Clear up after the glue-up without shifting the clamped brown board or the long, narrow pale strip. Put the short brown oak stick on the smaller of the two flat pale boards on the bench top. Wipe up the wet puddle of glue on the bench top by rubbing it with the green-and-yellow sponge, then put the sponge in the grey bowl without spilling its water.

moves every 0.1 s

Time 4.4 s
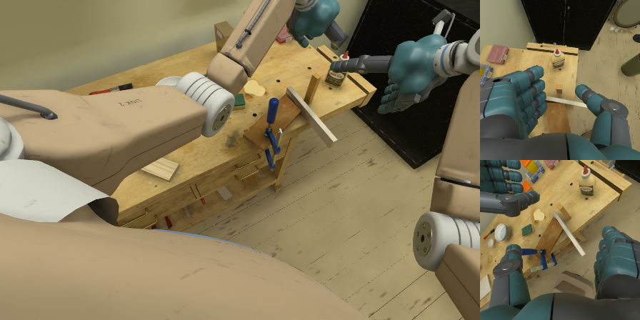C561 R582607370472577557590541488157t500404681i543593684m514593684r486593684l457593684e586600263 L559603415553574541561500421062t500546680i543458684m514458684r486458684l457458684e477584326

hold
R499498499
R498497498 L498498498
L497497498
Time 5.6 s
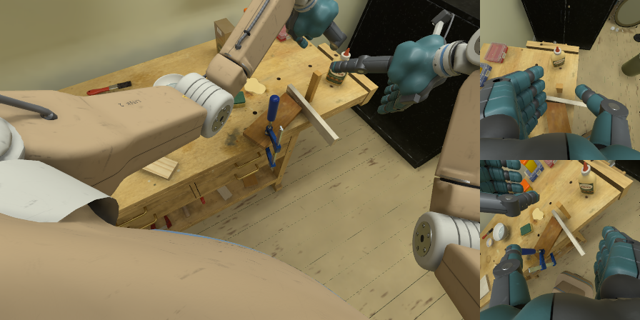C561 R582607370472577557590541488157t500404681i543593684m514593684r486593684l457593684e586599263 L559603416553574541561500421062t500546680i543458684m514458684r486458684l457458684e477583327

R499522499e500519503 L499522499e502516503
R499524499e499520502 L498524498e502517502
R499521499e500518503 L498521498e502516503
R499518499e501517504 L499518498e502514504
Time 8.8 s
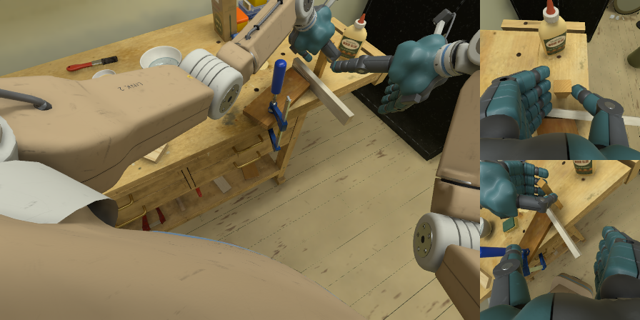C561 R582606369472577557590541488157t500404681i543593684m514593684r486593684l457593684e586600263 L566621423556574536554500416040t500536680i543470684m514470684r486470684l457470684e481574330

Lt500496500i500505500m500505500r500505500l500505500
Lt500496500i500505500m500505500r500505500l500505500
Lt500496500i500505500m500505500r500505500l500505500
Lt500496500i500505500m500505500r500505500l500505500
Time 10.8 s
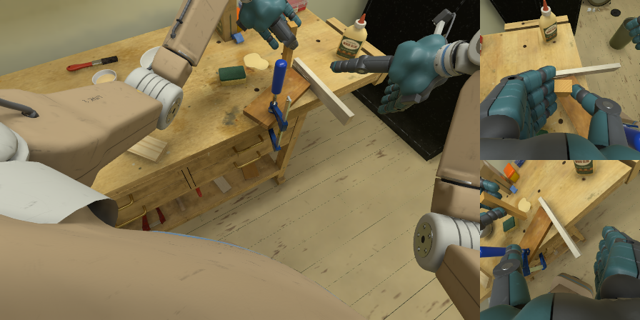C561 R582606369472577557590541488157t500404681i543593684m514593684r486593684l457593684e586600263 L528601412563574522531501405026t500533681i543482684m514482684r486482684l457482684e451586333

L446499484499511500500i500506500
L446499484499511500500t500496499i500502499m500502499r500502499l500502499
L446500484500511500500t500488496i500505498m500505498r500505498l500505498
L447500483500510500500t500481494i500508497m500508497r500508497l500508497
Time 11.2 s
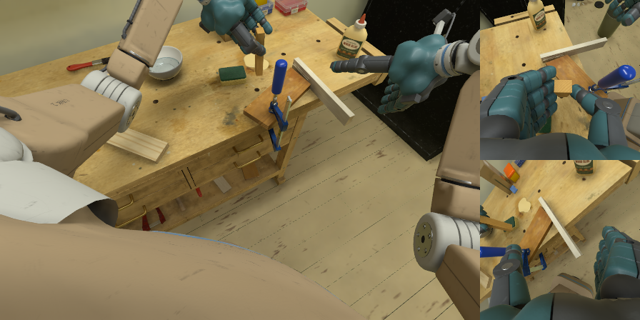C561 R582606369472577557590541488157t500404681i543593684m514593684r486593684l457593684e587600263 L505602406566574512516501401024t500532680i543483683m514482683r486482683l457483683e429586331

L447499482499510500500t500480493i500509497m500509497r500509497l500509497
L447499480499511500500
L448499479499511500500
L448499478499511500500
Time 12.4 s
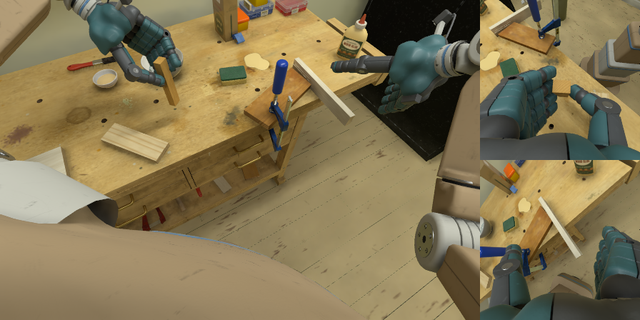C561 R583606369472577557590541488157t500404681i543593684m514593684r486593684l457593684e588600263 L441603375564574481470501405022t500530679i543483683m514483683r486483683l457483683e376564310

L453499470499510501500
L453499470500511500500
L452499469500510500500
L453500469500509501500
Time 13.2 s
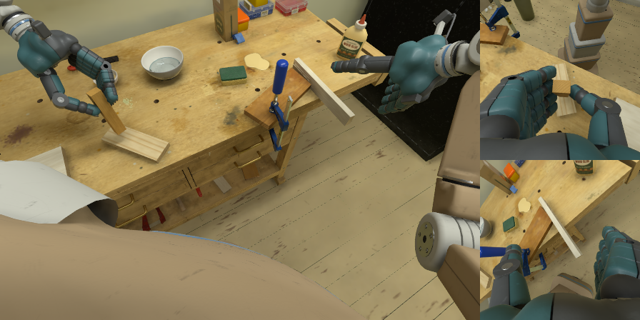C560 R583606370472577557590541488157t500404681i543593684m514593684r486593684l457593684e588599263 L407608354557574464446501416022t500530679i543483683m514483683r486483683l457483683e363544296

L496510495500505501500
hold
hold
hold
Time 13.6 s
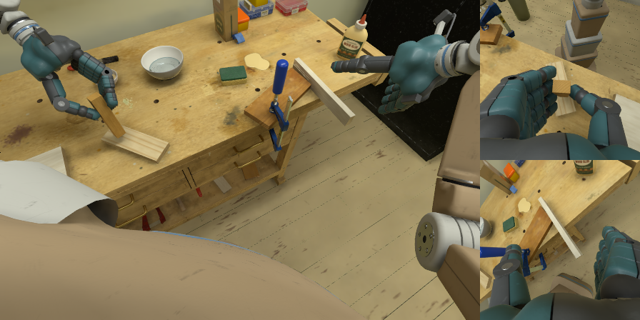C561 R583606369472577557590541488157t500404681i543593684m514593684r486593684l457593684e588599263 L406611353555574461442500419022t500530679i543483683m514483683r486483683l457483683e364548296

L501504497503500500500
L502509496505500500500
L502509496505500500500
L502508497504500500500
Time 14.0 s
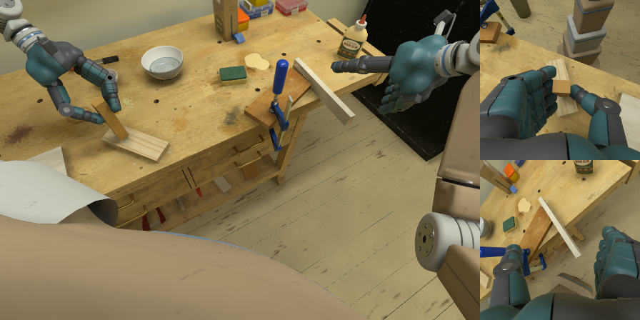C560 R583606370472577557590541488157t500404681i543593684m514593684r486593684l457593684e588600263 L407615352555576465442505419022t500530679i543483683m514483683r486483683l457483683e363547294

L501506497
L501504498t500487497i500506498m500507498r500507498l500506498
L501502498t500496499i500502499m500502499r500502499l500502499
L500501498t500501500i500499500m500499500r500499500l500499500
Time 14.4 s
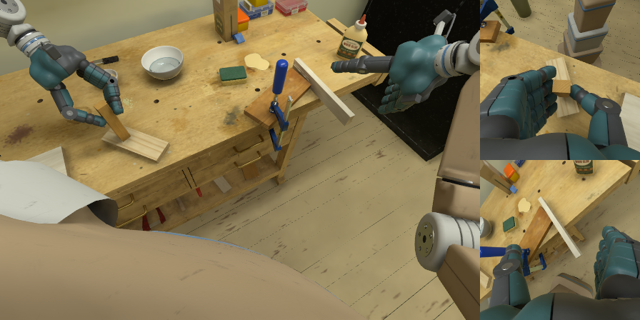C560 R583606370472577557590541488157t500404681i543593684m514593684r486593684l457593684e588600264 L407617353555576466442506419023t500531680i543482684m514482684r486482684l457482684e362549294

Lt500501500i500499500m500499500r500499500l500499500
Lt500502500i500498500m500498500r500498500l500498500
Lt500502500i500498500m500497500r500497500l500498500
Lt500506500i500493500m500492500r500492500l500493500
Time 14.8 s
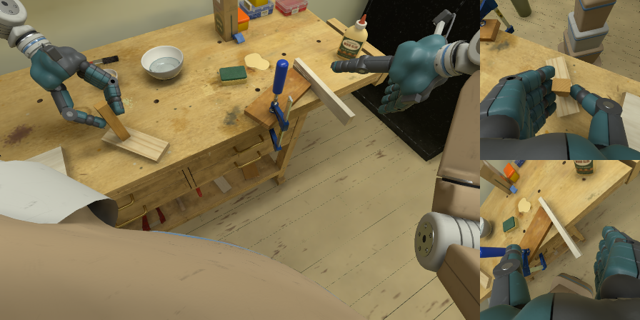C560 R583606370472577557590541488157t500404681i543593684m514593684r486593684l457593684e588599263 L407617352555576466442506419028t500533680i543480684m514480684r486480684l457480684e363549294

Lt500509501i500488500m500487500r500487500l500488500
Lt500507501i500489500r500489500l500489500
Lt500503501
Lt500499500m500497500
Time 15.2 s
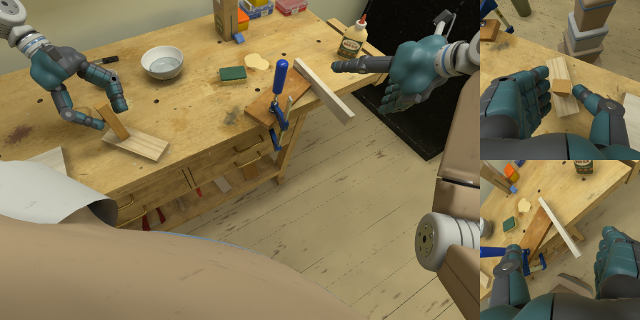C560 R583606370472577557590541488157t500404681i543593684m514593684r486593684l457593684e588600263 L407617352555576466442506419045t500539680i543468684m514468684r486468684l457468684e362549294

Lt500497500
Lt500496500
hold
hold
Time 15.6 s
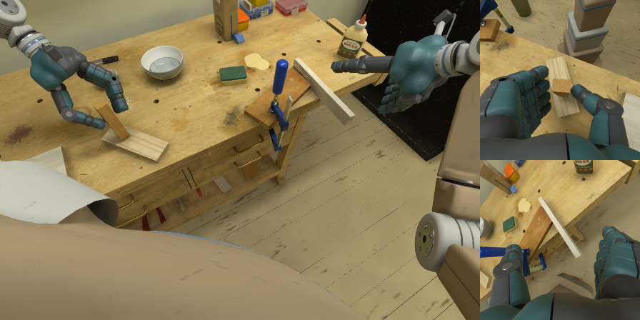C560 R583606370472577557590541488157t500404681i543593684m514593684r486593684l457593684e588600263 L407617352555576466442506419043t500536680i543468684m514468684r486468684l457468684e362549294

L500487498t500502500i500497500m500497500r500497500l500497500
L499475498t500508500i500491500m500491500r500491500l500491500
L498464498t500514500i500486500m500486500r500486500l500486500
L498458498t500518500i500483500m500483500r500483500l500483500
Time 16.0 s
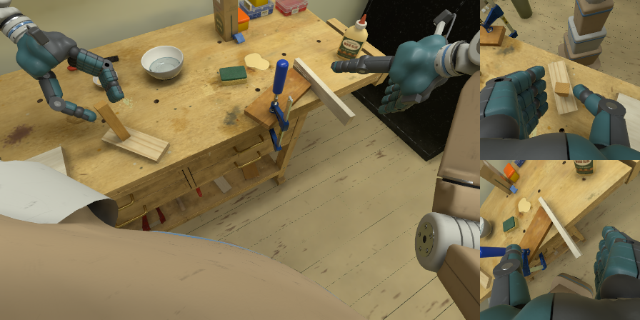C560 R583606370472577557590541488157t500404681i543593684m514593684r486593684l457593684e588599263 L407606353555577466442506419060t500543681i543458684m514458684r486458684l457458684e362539294

L500455503t500516500i500486500m500486500r500486500l500486500
L504459510501499499500t500501500i500501500m500501500r500501500l500501500
L511471522502497498500t500500499i500502500m500502500r500502500l500502500
L518485532503495498500t500498500
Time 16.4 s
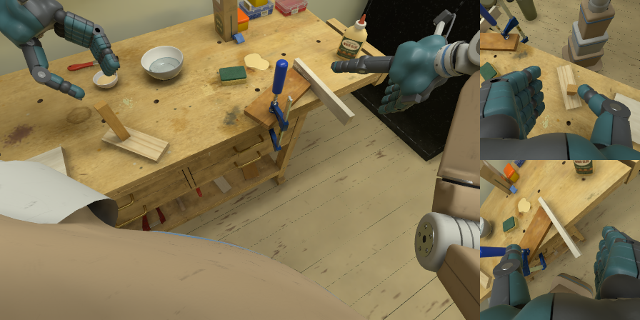C560 R583606370472577557590541488157t500404681i543593684m514593684r486593684l457593684e588599264 L409592361556577470444508417072t500550680i543453684m514453684r486453684l457453684e363531298

L526495538503493498500
L533500540504492498500
L538504538504493497500
L541506534504493497500
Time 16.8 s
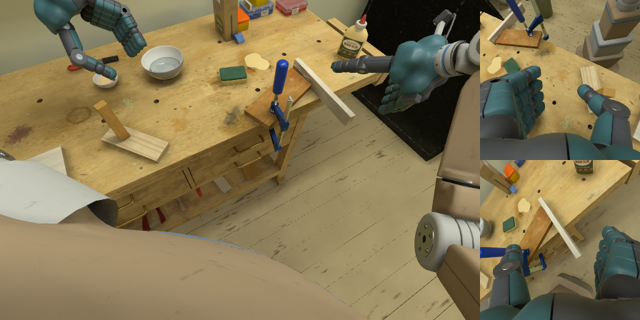C561 R583606369472577557590541488157t500404681i543593684m514593684r486593684l457593684e588600263 L423593379561576479454514412072t500551680i543453684m514453684r486453684l457453684e371550308

L544510531504493498500
R500498498 L545512529504494499500
L546514528504495499500
L546515526504495499500
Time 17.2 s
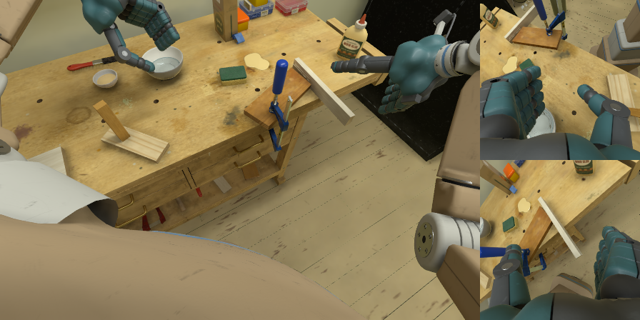C561 R583606369472577557590541488157t500404681i543593684m514593684r486593684l457593684e588600263 L441599392564576488461519410072t500551680i543453684m514453684r486453684l457453684e383563318

L548516525504494498500
L549516524504494498500
L548516523504494499500
L548516522504494499500
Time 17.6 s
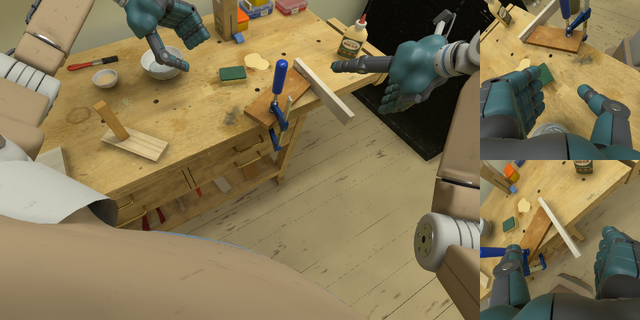C561 R583606369472577557590541488157t500404681i543593684m514593684r486593684l457593684e587600263 L461607403566575497469523408072t500551680i543453684m514453684r486453684l457453684e397573325

L549516523504494498500
L548516523504494498500
L546518521505494499500
L545521519505494499500
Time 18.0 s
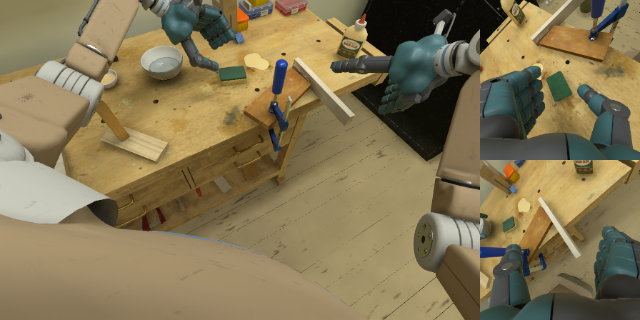C561 R583606369472577557590541488157t500404681i543593684m514593684r486593684l457593684e587600263 L478614413568573505477528407072t500551680i543453684m514453684r486453684l457453684e413580330

L536521513504495499500
L523518506503496499500
L511511501
L505504498
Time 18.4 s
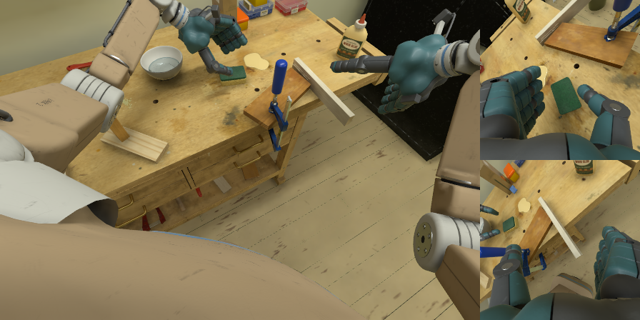C561 R582606369472577557590541488157t500404681i543593684m514593684r486593684l457593684e587600263 L488622417569572511482532407072t500551681i543453684m514453684r486453684l457453684e421585330

L502499498501499500500
hold
Lt500499500i500502500m500502500r500502500l500502500
L503503499i500501500m500501500r500501500l500501500
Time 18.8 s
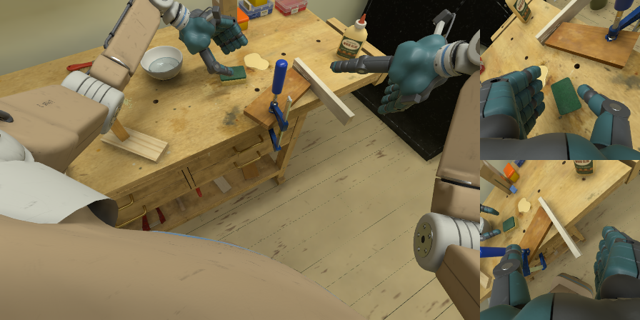C561 R582606369472577557590541488157t500404681i543593684m514593684r486593684l457593684e587600263 L488622417568572512483532407071t500550681i543453684m514453684r486453684l457453684e421586330

L504510499t500494499i500503499m500503499r500503499l500503499
L506517499t500497500
L507520500t500496499
L506519500t500499500
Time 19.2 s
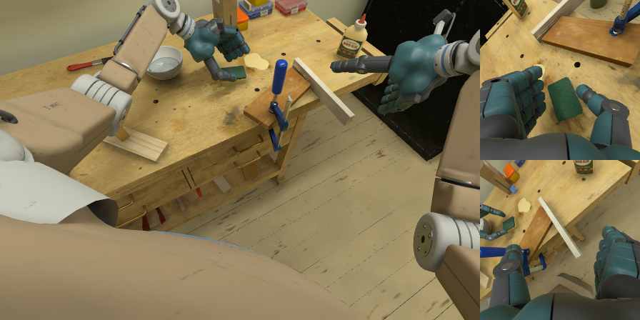C561 R582606369472577557590541488157t500404681i543593684m514593684r486593684l457593684e587600263 L491631418569572512483532407066t500547680i543456683m514456683r486456683l457456683e424587329

L504517499t500499500i500501500m500501500r500501500l500501500
L502513498t500494500i500506500m500506500r500506500l500506500
L501510498t500488500i500511500m500511500r500511500l500511500
L500506498501501501500i500512500m500512500r500512500l500512500
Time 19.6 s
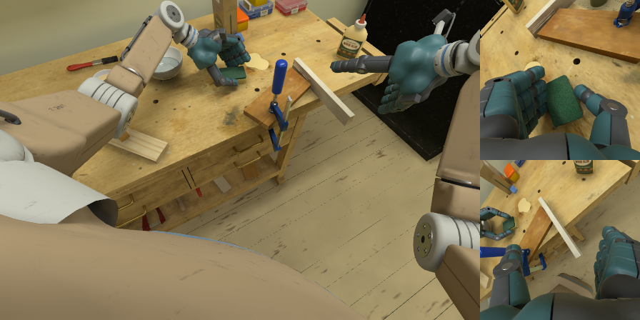C561 R582606369472577557590541488157t500404681i543593684m514593684r486593684l457593684e587600263 L491637418569572512483532407053t500542680i543462683m514462683r486462683l457462683e427589329

L500501498502502501500t500488500i500511500m500511500r500511500l500511500
L500499498503502501500t500488500i500511500m500511500r500511500l500511500
L500499497503502500500t500495499i500501500m500501500r500501500l500501500
L500499497502502500500t500488497i500505499m500505499r500505499l500505499
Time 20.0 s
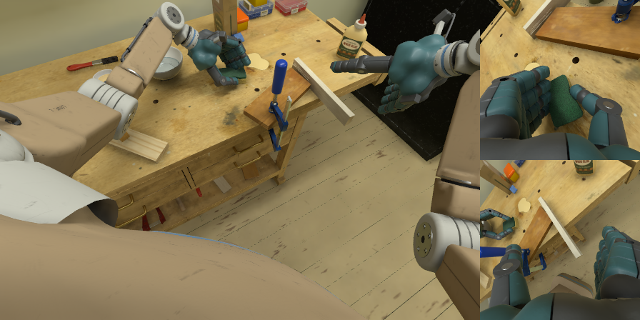C561 R582606369472577557590541488157t500404681i543593684m514593684r486593684l457593684e587600263 L491637418569572513479536409040t500534680i543469684m514469684r486469684l457469684e427589329

L500499497502503501500t500480494i500508498m500508498r500508498l500508498
L500499497503503501500t500480494i500510498m500510498r500510498l500510498
L500499497503503501500i500509498m500509498r500509498l500509498
L499499497503503501500t500487496i500508498m500508498r500508498l500508498
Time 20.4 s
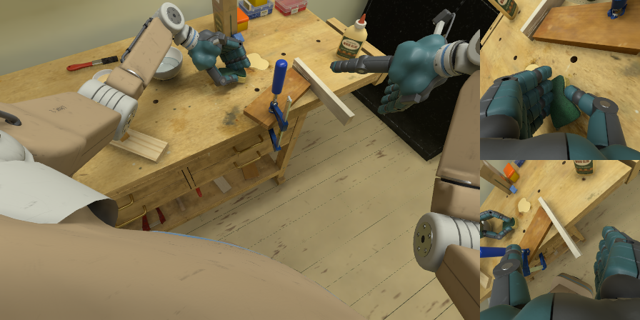C561 R582606369472577557590541488157t500404681i543593684m514593684r486593684l457593684e587600263 L491637418568572513474540412021t500522677i543475683m514475683r486475683l457475683e426589328

L499499498503503501500t500491498
L499500497503503501500t500494499i500506499m500506499r500506499l500506499
L499499497503504501500t500496500i500504500m500504500r500504500l500504500
L499499497504504501500t500498500
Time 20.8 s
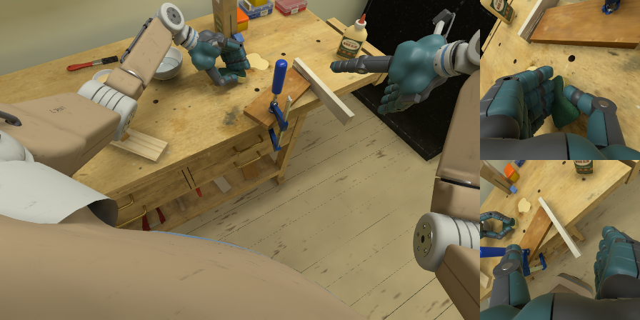C561 R582606369472577557590541488157t500404681i543593684m514593684r486593684l457593684e587600263 L491637418568572513469544416018t500521677i543477683m514477683r486477683l457477683e426590328

L499500498504504501500t500499501i500503500m500503500r500503500l500503500
L499500497504505501500t500500501i500502500m500502500
L500500497504505501500t500501501r500502500l500502500
L500500497505505501500t500501501
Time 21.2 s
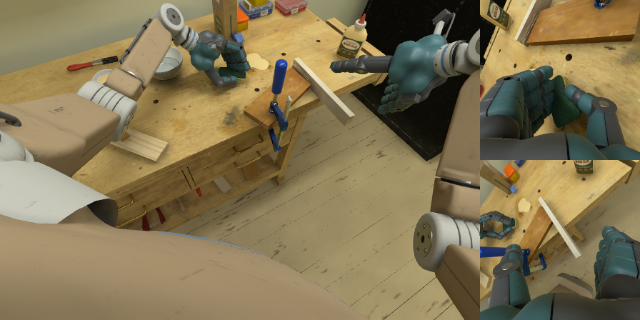C561 R582606369472577557590541488157t500404681i543593684m514593684r486593684l457593684e587600263 L491638417568572512463549421022t500524679i543476684m514476684r486476684l457476684e426590328

L500500497505505501500t500501501i500502500m500502500
L499499497504504501500r500502500l500502500
Lt500501500
Lt500499500
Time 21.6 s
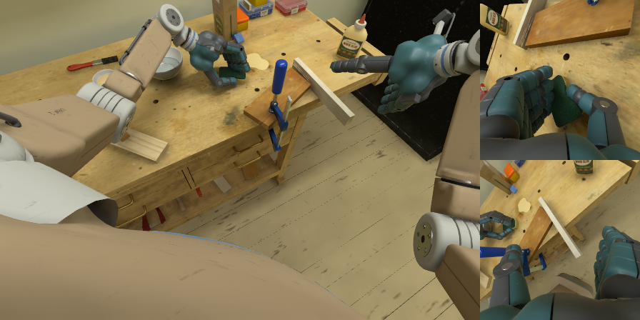C561 R582606369472577557590541488157t500404681i543593684m514593684r486593684l457593684e587600263 L491638417568572513459553426026t500527681i543476684m514476684r486476684l457476684e425590327

hold
hold
L501493498500496500500t500498499i500502499m500502499
L502487499500492500500
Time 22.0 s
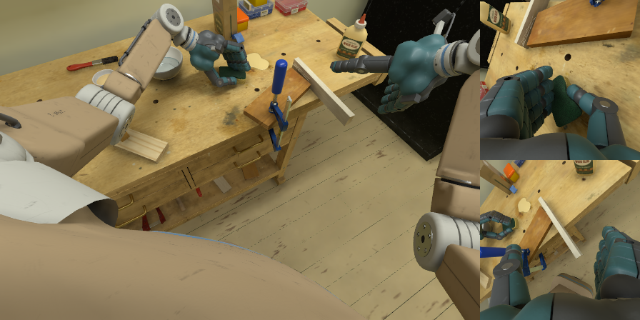C561 R582606369472577557590541488157t500404681i543593684m514593684r486593684l457593684e587600263 L491637417568572514460552425027t500528681i543476684m514476684r486476684l457476684e425591326

L508483503500488500500
L516482508500484500500
L525488514500482500500
L531495518500482500500
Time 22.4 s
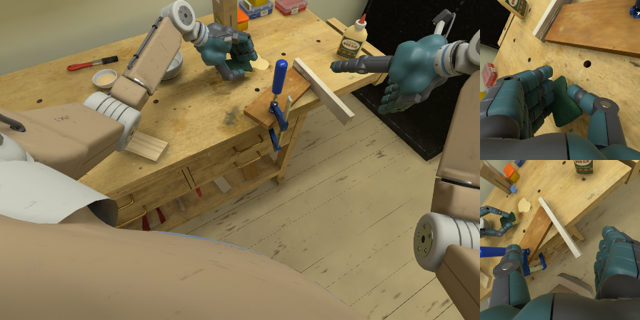C561 R582606369472577557590541488157t500404681i543593684m514593684r486593684l457593684e587600263 L499631422562572531481552417028t500529681i543476684m514476684r486476684l457476684e428594325

L533499520500481500500
L533500521501481500500
L533500520501481500500
L534500520501481500500t500497500
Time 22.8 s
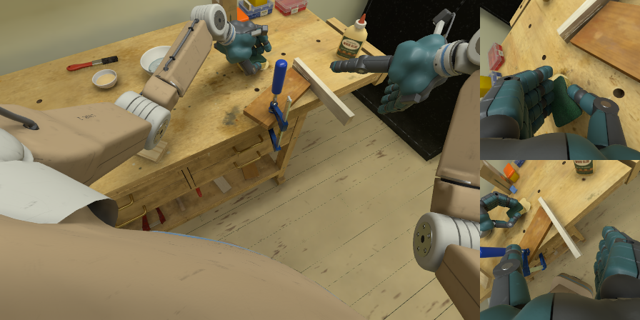C561 R582606369472577557590541488157t500404681i543593684m514593684r486593684l457593684e587600263 L513633432551572547505551414027t500529681i543476684m514476684r486476684l457476684e443595326

L533500519501482500500
L531500518501483500500
L525499513501486501500
L517498508501491501500
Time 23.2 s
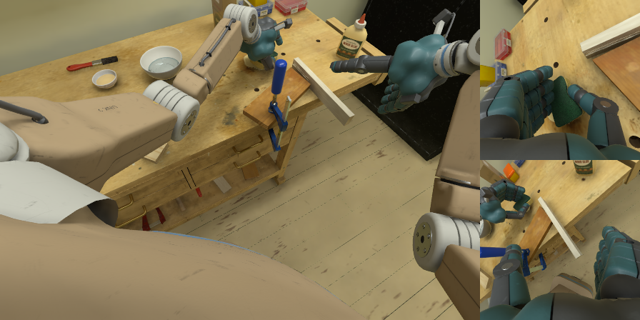C561 R582606369472577557590541488157t500404681i543593684m514593684r486593684l457593684e586600263 L524633440539572557524552418028t500530681i543476684m514476684r486476684l457476684e459590328

L508498503501495500500
hold
hold
hold
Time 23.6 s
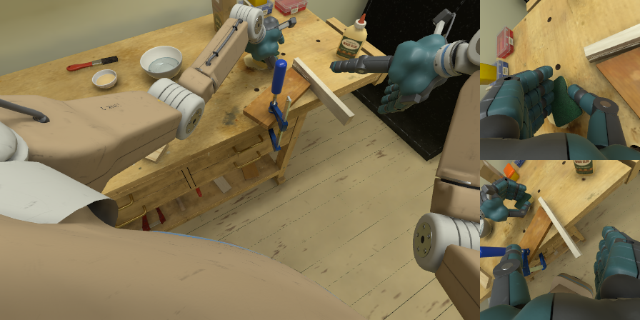C561 R582606369472577557590541488157t500404681i543593684m514593684r486593684l457593684e586600263 L525633441538572558527552419028t500530681i543476684m514476684r486476684l457476684e462589328

hold
L500498498
hold
hold
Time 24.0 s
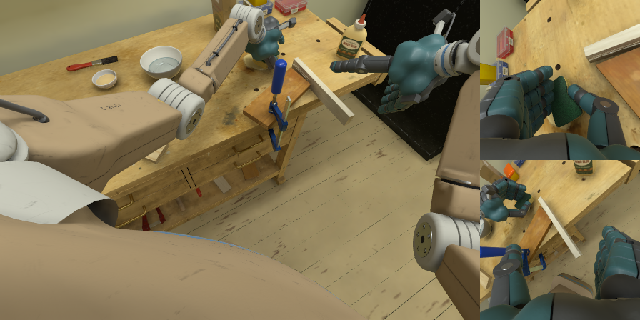C561 R582606369472577557590541488157t500404681i543593684m514593684r486593684l457593684e586600263 L525634441538572558527552419028t500530681i543476684m514476684r486476684l457476684e462589328

hold
hold
hold
hold
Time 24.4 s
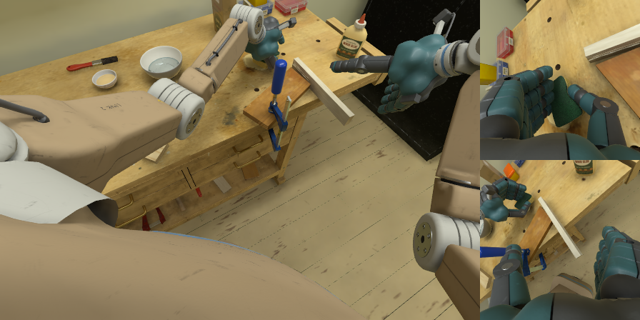C561 R582606369472577557590541488157t500404681i543593684m514593684r486593684l457593684e586600263 L525633441538572558526552419028t500530681i543476684m514476684r486476684l457476684e462589328

hold
L499504498500504500500
L498511498500507500500
L498511498500506500500
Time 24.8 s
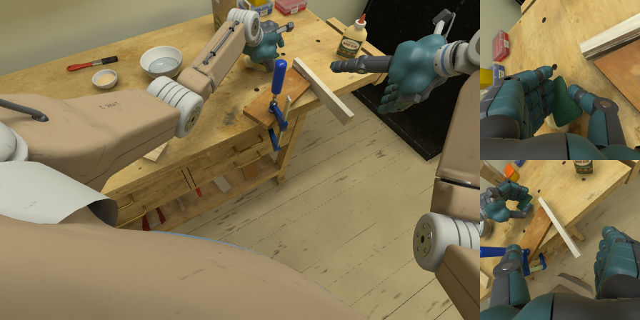C561 R582606369472577557590541488157t500404681i543593684m514593684r486593684l457593684e586600263 L525637441541572556521552417028t500530681i543476684m514476684r486476684l457476684e461588329

L496506499501504500500
L487504506500499500500
L476502513499493500500
L468501518499491500500
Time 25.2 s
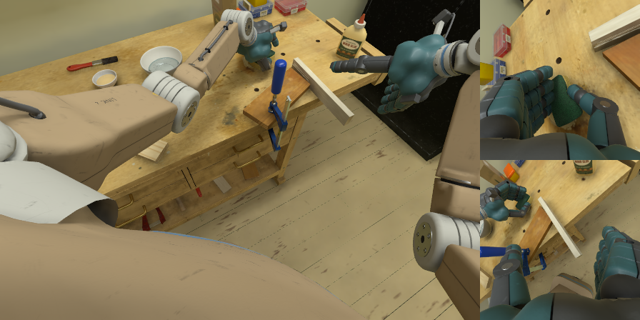C560 R582606369472577557590541488157t500404681i543593684m514593684r486593684l457593684e586600263 L521638445540572557523552418027t500529681i543476684m514476684r486476684l457476684e459586331

L468499518500491500500
L477488511500494501500
L487478505500496501500
L485480512501495500500
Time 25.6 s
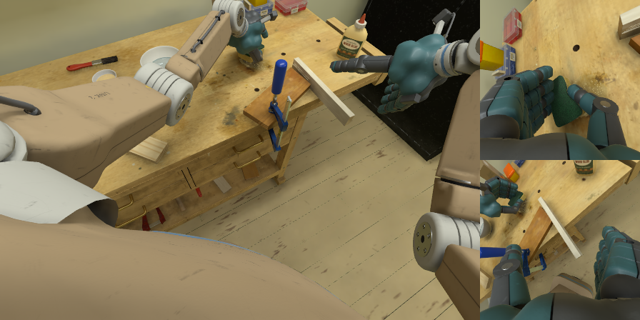C561 R582606369472577557590541488157t500404681i543593684m514593684r486593684l457593684e586600263 L511633451534572561531552421028t500529681i543476684m514476684r486476684l457476684e457584333

L479492520501493500500
L483509515500494500500
L495519502
L509515489500502500500
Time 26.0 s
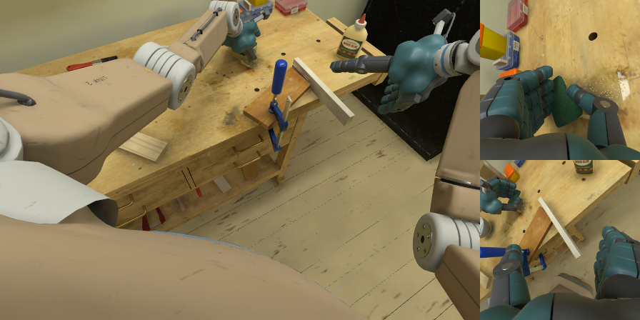C561 R582606369472577557590541488157t500404681i543593684m514593684r486593684l457593684e586600262 L506638458531572563536552423027t500529681i543476684m514476684r486476684l457476684e459576338

L520503481501506500500
L526502476500508500500
L527501476499508500500
L528501477499508500500
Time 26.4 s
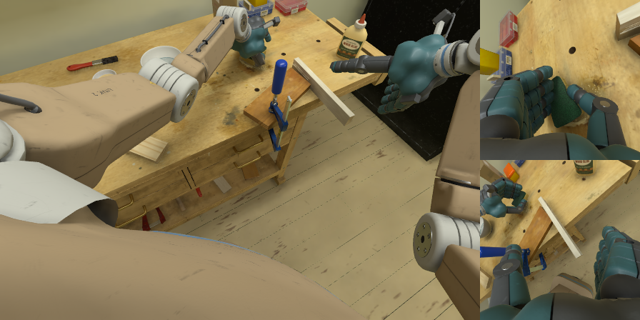C561 R582606369472577557590541488157t500404681i543593684m514593684r486593684l457593684e587600263 L516638450537572559527553420027t500529681i543476684m514476684r486476684l457476684e460582334

L528501477499508500500
L528501477499508500500
L525499478499508499500
L512488479499505499500
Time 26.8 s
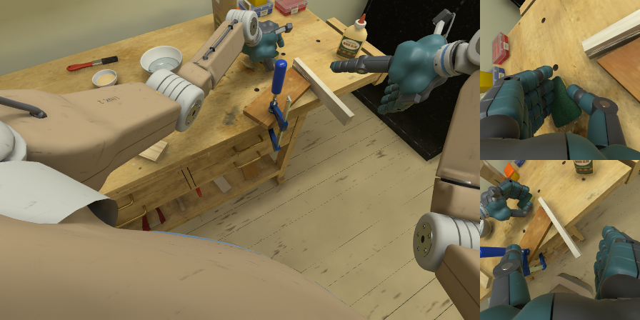C561 R582606369472577557590541488157t500404681i543593684m514593684r486593684l457593684e586600263 L526637443543572555518553417027t500528681i543476684m514476684r486476684l457476684e462585331

L498479480
L493487484
L494504489
L496514495499499500500
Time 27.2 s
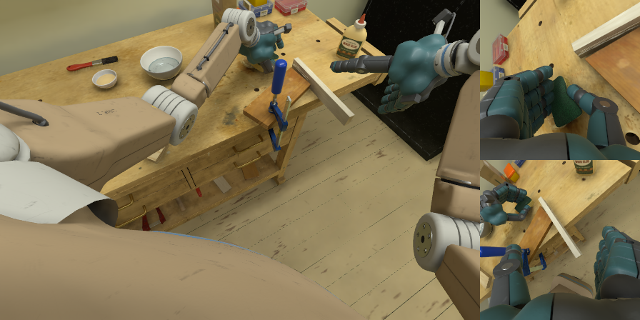C561 R582606369472577557590541488157t500404681i543593684m514593684r486593684l457593684e586600263 L524635438543572555518552417027t500529681i543476684m514476684r486476684l457476684e458592327

L495512500500498500500
L486506508500496500500
L474503515500493500500
L467502519500491500500
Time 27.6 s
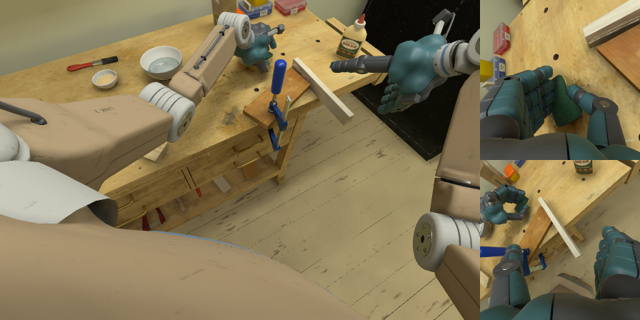C560 R582606369472577557590541488157t500404681i543593684m514593684r486593684l457593684e586600263 L517638443539572558525552419027t500529681i543476684m514476684r486476684l457476684e456591328

L468499518500491500500
L478488511500494501500
L486478505500496501500
R500498498 L481480506500495500500
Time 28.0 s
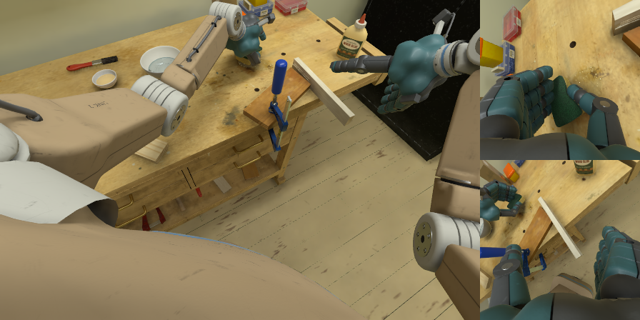C561 R582606369472577557590541488157t500404681i543593684m514593684r486593684l457593684e586600263 L509634447534572561531552421027t500529681i543476684m514476684r486476684l457476684e453588330

L471492509500492500500
L477509507500494500500
L493520501
L510515492501502500500
